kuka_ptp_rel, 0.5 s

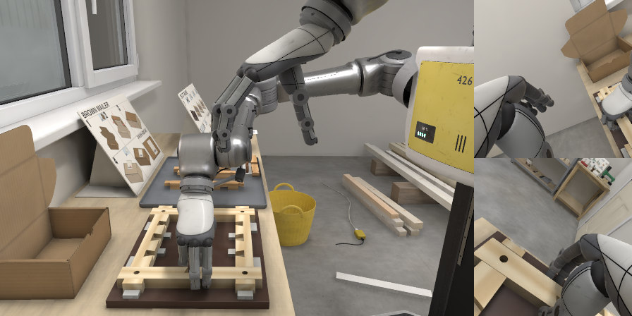R joints 79 29 -83 83 90 -40 -11, 683 83 40, 3 1 -100, 21 98 1, 37, tips 14 24 134, 26 77 135, 8 78 136, -11 47 60. L joints 94 72 -66 106 -101 80 -123, 603 204 330, 0 0 -100, -100 0 0, 104, tips 9 10 133, 25 -112 135, 6 -113 135, -11 -113 131. Torso joints 614. Base. Camera 743 645 448, -21 -93 -31, -98 22 1

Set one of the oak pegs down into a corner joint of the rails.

R: PTP_REL {A1 -0.04, A2 0.09, A3 -0.03, A4 0.14, A5 -0.08, A6 0.04, A7 0.07}
R: GRIP(46.6)
R: SET_thumb({thumb_x 0.3, thumb_y -2.1, thumb_z 0.0})
R: SET_index({index_x -1.0, index_y 2.0, index_z 0.1})
R: SET_middle({middle_x -1.0, middle_y 2.5, middle_z -1.0})
R: SET_ring({ring_x 0.1, ring_y -3.3, ring_z 10.8})
